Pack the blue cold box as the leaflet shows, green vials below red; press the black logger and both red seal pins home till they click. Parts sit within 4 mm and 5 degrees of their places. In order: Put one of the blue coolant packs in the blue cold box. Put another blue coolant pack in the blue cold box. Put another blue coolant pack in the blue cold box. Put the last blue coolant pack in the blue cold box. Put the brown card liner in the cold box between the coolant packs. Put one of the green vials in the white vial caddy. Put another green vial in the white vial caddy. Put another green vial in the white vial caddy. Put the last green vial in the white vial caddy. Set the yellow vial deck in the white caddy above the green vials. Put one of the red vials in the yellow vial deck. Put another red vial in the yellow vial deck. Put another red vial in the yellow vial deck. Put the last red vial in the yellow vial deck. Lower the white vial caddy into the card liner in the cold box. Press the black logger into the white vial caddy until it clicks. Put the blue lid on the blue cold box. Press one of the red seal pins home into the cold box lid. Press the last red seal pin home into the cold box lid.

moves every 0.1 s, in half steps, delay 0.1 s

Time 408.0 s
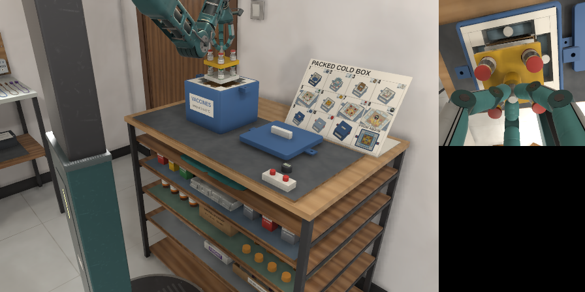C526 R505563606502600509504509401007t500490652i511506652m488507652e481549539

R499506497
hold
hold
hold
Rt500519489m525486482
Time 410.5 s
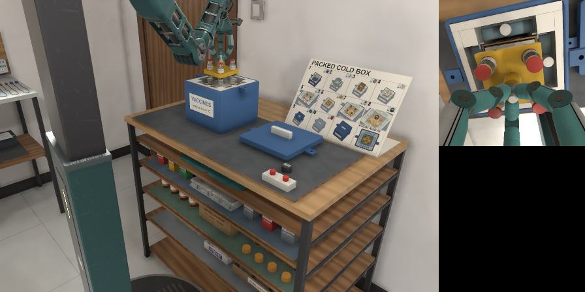C526 R505572606502600508505508400007t500489652i510506652m488507652e479554534

R500508506496500500500
R500506506496500500500i476486483m525486481
R500508504496500500500
R500506504496500499500
R500506504
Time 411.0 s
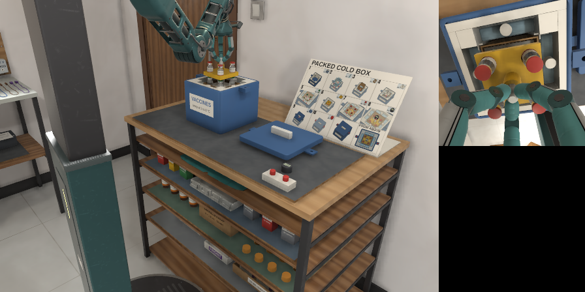C526 R505575607501600504505504400007t500489652i511506652m488507651e479552536

R499508502498500499500
R500510500
R501510498
R501508498
R499508497
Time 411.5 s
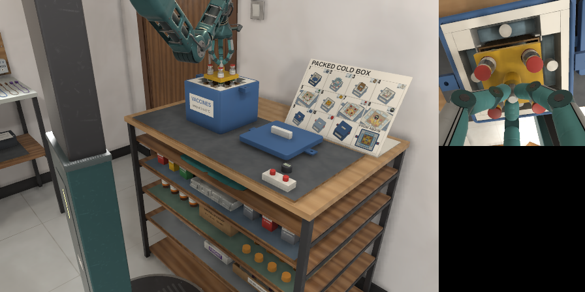C526 R505578608502600503505503400007t500489652i511506652m488507651e479552536

R498510499
R498510499
R500510500
R500508500
R501508498
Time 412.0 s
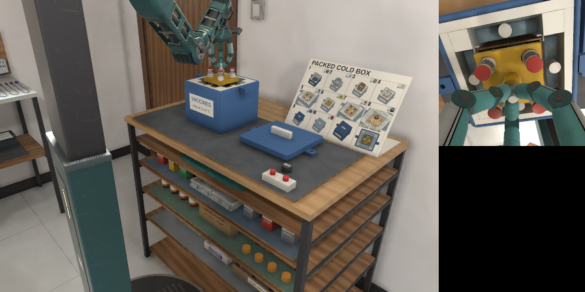C526 R505581608502600503505503400007t500489652i511506652m488507651e478553535

R501508498
R501510498
R500508500
R498508499
hold
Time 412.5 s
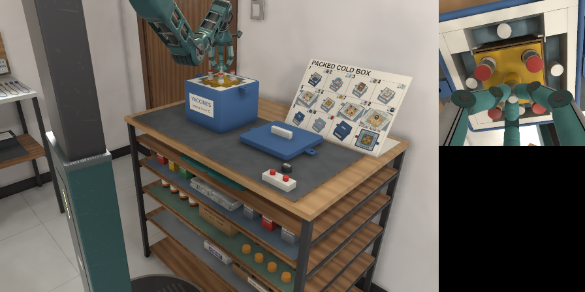C526 R505584608502600503505503400007t500489652i511506652m488507651e478554534

hold
hold
R501514498
R501532498
R501550498
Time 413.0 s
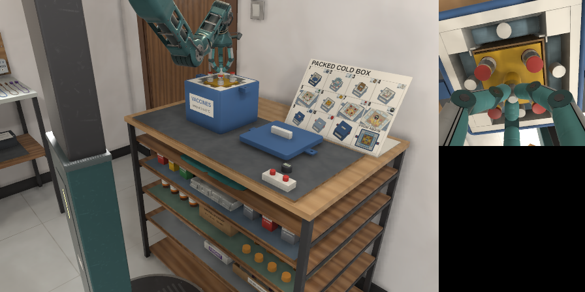C526 R505587608502600503505503400007t500489652i511506652m488507651e477555534

R503558499
R501556498
R501548498
R500534500
R500526500
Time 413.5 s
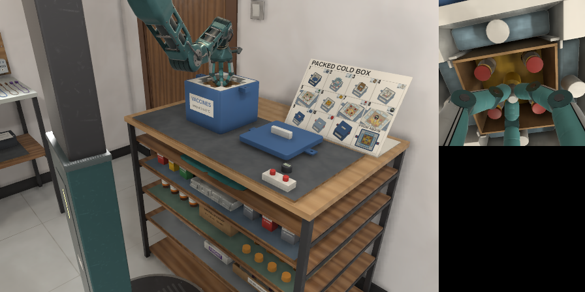C526 R505601608502600503505503400007t500489652i511506652m488507651e476558531

R498516499
R498508499
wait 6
R500498500
hold
hold
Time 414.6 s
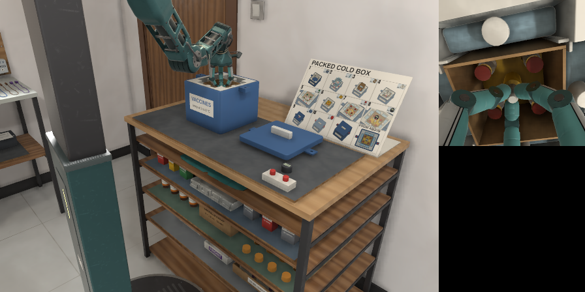C526 R505605608502600503505503400007t500489652i511506652m488507651e476559530

Rt500510495i488492493m514492492
Rt500501500i499500500m501500500
Rt500499500i501500500m499500500
R500498500t500499500i501501500m499501500
Rt500498499i501501499m499501499
Rt500498499i502501499m498501499
Rt500490500i507504500m492504500
R500498500t500485500i512507500m488507500
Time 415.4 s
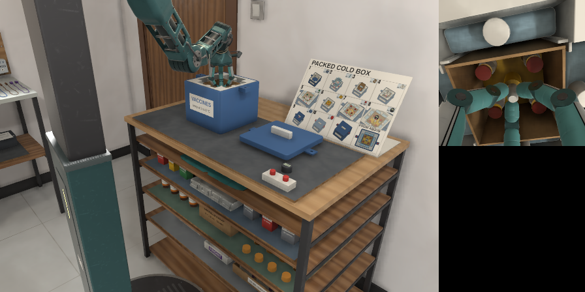C526 R505604608502600503505503400015t500486652i514508652m485509652e476559530

R500486500t500483501i514508501m486508501
R500472500m491505500
R501452498t500494500
R502438494m499501500
R512432479499502502500
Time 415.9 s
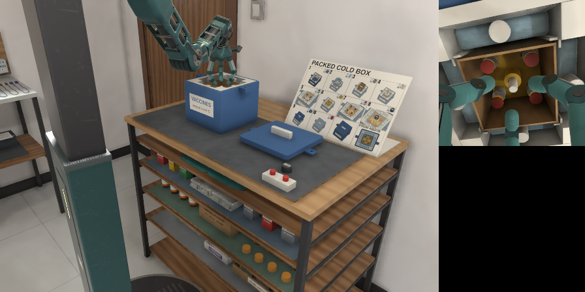C526 R505597608502600503505503400048t500467653i528516653m472516652e476558531

R527436459499508502500
R543454435499512502500
R552478415499516502500
R556496406499516504500
R556506406499516504500
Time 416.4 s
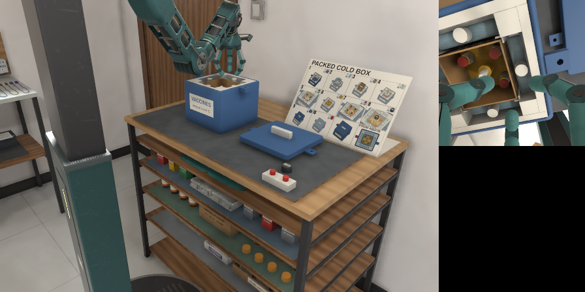C526 R514585592501600504495504400049t500467652i528516653m471517652e480559526

R554514405499518502500
R552520406499518502500
R549526407497518501500
R549532407497518501500
R548538409497518501500
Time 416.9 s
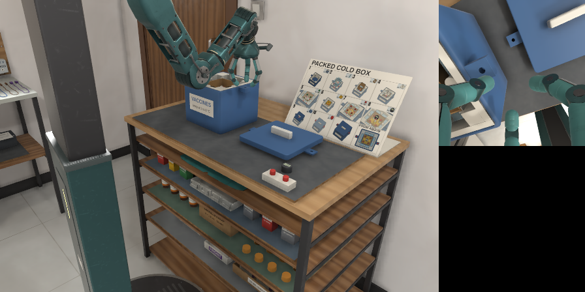C526 R527589570500600504481503402049t500467652i528516653m471517652e483566511

R546542410497518501500
R543546412497518501500
R541548411497518501500
R541550411498518499500
R539550412498518499500
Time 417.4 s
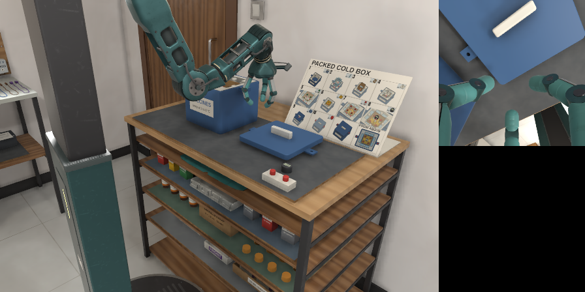C526 R540602544498600502463502407049t500467652i528516653m471517652e482571498

R537552411498518499500
R535552411498518499500
R535550411498518499500
R533550410498518499500
R532550407498518499500
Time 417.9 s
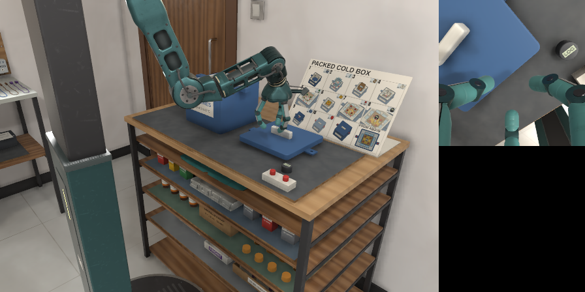C526 R550615520499600502448501415049t500467652i528516653m471517652e480573489

R531548409497518497500
R527542420497516497500
R521536431499514497500
R514524452498510499500
R509514471498506499500
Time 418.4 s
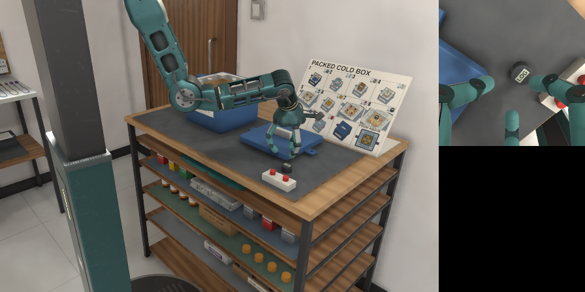C526 R557627499500600501436501423049t500467652i528516653m471517652e480573482

R505506487
hold
hold
hold
R498510499
R498522499
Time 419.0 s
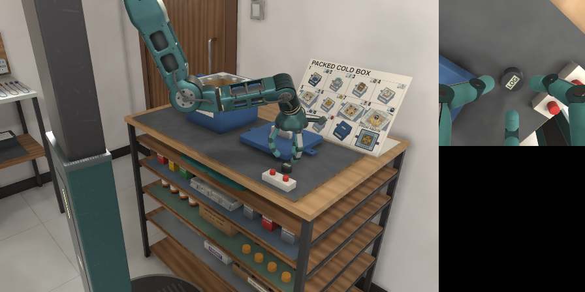C526 R558628496500600500435500424049t500467652i528516653m471517652e481573481

R498534499
R500538500
R500536500
R500526500
R500516500
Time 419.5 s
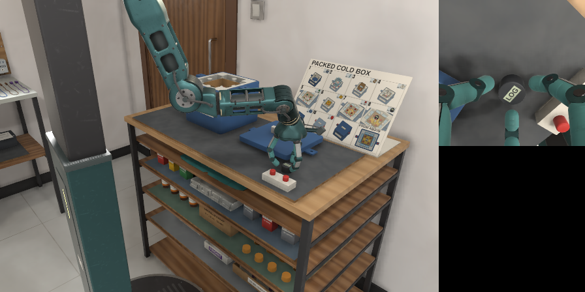C526 R558637496500600500435500424049t500467652i528516653m471517652e481573481

R500508500
R500504500
hold
hold
hold
R498500499498500499500t500505500i495497500m504498500
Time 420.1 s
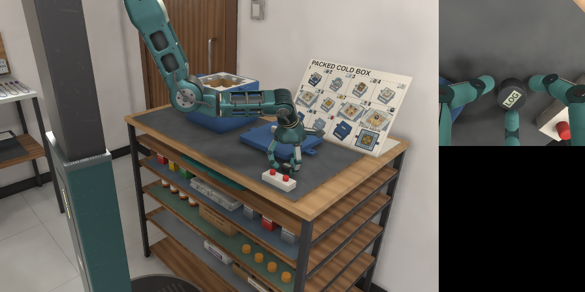C526 R558638496500600500435500424049t500467652i528516653m471517652e481573481

Rt500511500i490494500m509495500
Rt500512500i489494500m510494500
Rt500511500i494496500m510494500
Rt500499500i499500499m501499500
Rt500513494i482490491m515491492
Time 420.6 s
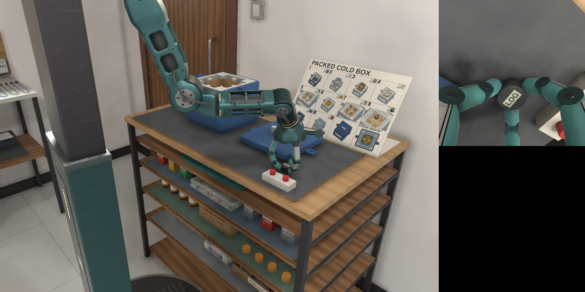C526 R558638496500600500435500424032t500476654i521512654m479512653e480573482

Rt500524486i469482479m529483480
R502500501t500525487i469482480
R501492503
R499478502i470482480m528484482
R495458513500498500500
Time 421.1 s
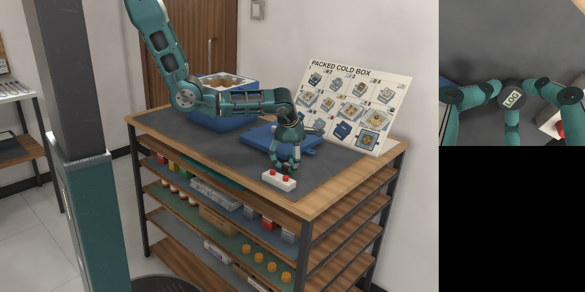C526 R558637496500600499435500424029t500477652i520511652m480511652e480573482

R489438534500494500500
R480428557500490500500
R474428573500486500500t500527485i466480476m532482478
R469436585500484500500t500530482i463478471m535480473
R468442588501482503500t500533479i460477467m538478469
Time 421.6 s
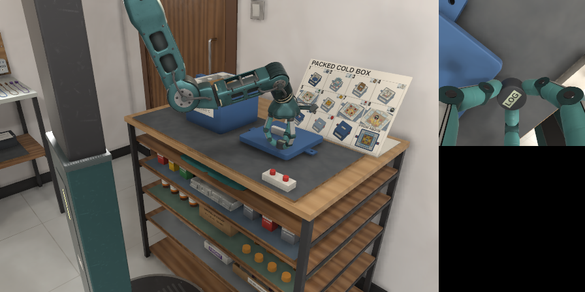C526 R553621509501600499442500419028t500478652i519511652m480511652e478574484

R465446589501482503500t500533480
R463446589502484501500m538478470
R461450588500484500500t500530482i462478470m535480473
R461450590500482500500t500531482m536479472
R461452590502482501500t500530482m536480473
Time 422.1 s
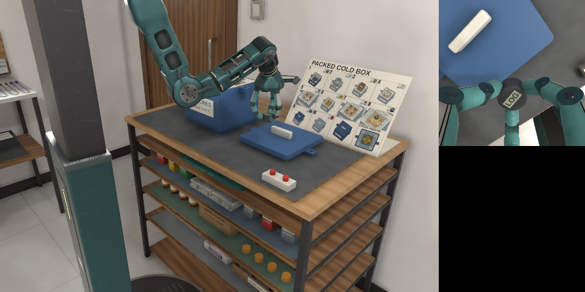C526 R543607533501600499455500411028t500478652i520511652m480511652e478573492

R458454591501482503500t500525487i468481478m530483480
R458456591499482502500i468481478
R455456592500484500500t500524487i469481479m529483481
R454460591502484501500t500524488i470482480m528484482
R453462593502482501500i470482480
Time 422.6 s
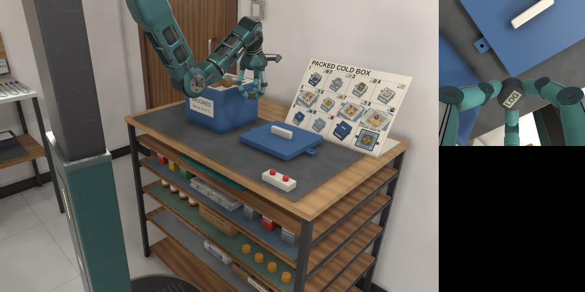C526 R532594557501600500470500405028t500478652i520511652m480511652e481570503

R453468593502482501500t500525487i468481478m530483480
R452474595502484501500t500524488i470482480m528484482
R452484595500484500500i470482480
R451490597500484500500i470482480
R449498598502482501500t500525487i468481478m530483480
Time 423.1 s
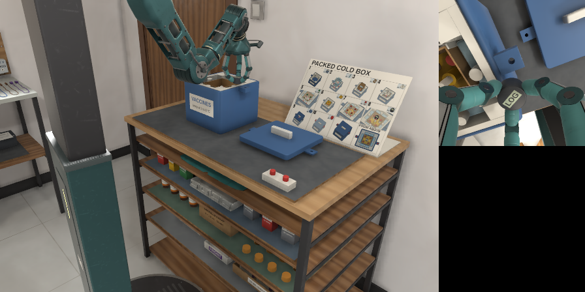C526 R519588582501600499485500401028t500478652i520511652m480511652e481564518

R448506596502482501500t500528484i465479474m533481476
R452512584502486501500t500531481i462477469m536479472
R460514570502488501500t500533480i461476467m538479470
R470512549502492501500i461476467
R482506529503494499500t500532480i461476467
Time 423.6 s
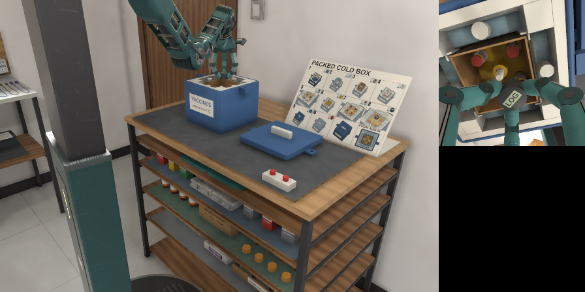C526 R506590604500600500498500400028t500478652i519511652m480511651e478557531

R490504515t500530482i463478470m536480473
Rt500525487i469481478m530483480
R499500502t500523488i470482480m528484482
Ri470482480
Ri470481480
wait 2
R500510500498498499500
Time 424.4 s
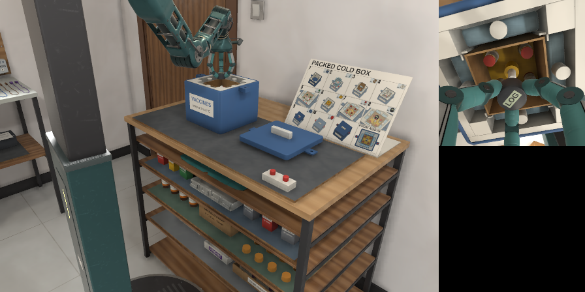C526 R505591607501600501500501400028t500478652i520511652m480511652e477556533

R500520500
R500530500498498499500
R500532500498500499500
R500526500i470481480
R500514500i470481480
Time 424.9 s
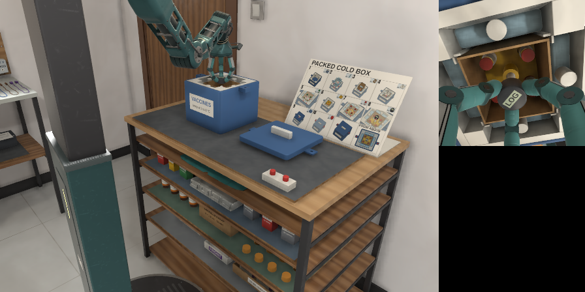C526 R505596607501600499501499400028t500478652i520511652m480511652e476556533

Ri470481480
Ri470481480
Ri470481480
Ri470481480
R500502500i470481480
R500506500i470481480
R500510500i470481480
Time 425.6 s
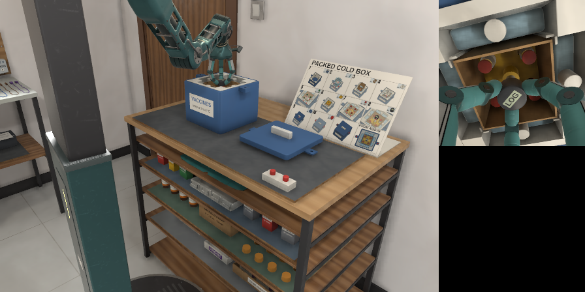C526 R505598607501600499501499400028t500478652i520511652m480511652e476556533

R501510498i470481480m529484482
R501512498i470481480m529484482
R500512500i470481480m529484482
R500512500i470481480m529484482
R500510500i470481479m529485481
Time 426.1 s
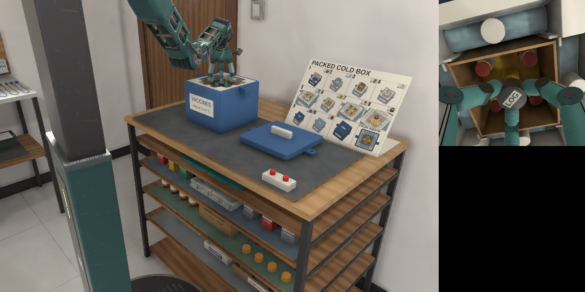C526 R505601607501600499501499400028t500478652i520511652m480511652e476557532

R500510500i470481479
R500514500t500527486i467479476m532482478
R500518500t500529483i464477471m535481474
R500524500t500532481i461476467m538479470
R500528500i461476467m538479470
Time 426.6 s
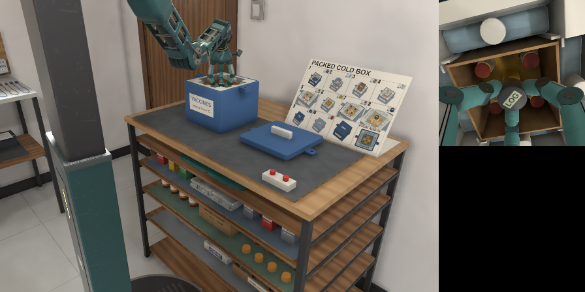C526 R505602607502600500501500400028t500478652i520511652m480511651e476557532

R501532498t500532480
R501534498
R504504506500500500500
hold
hold
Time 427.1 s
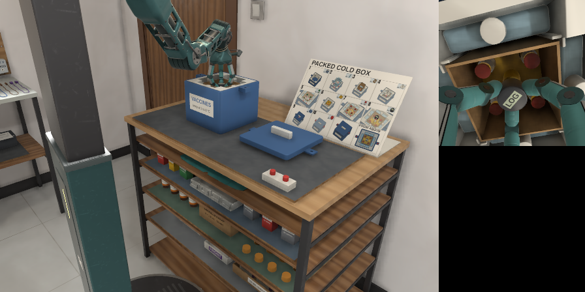C526 R505603607502600501501501400028t500478651i519511652m481511651e476557532

hold
hold
hold
R500502500
R499498497
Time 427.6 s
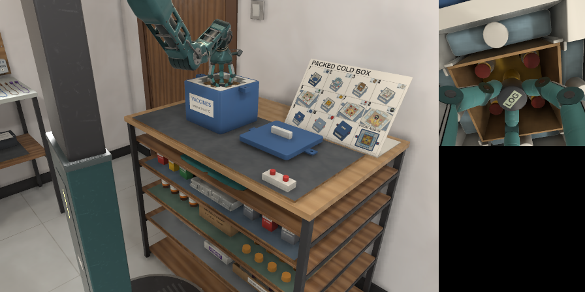C526 R505603608502600501501501400028t500478651i520511652m481511651e476557532

R498496495
R498496495t500527485i465480475m532481477
Rt500523488i470483480m528484482
R499496497
R501500498t500527486i466480476m531482478
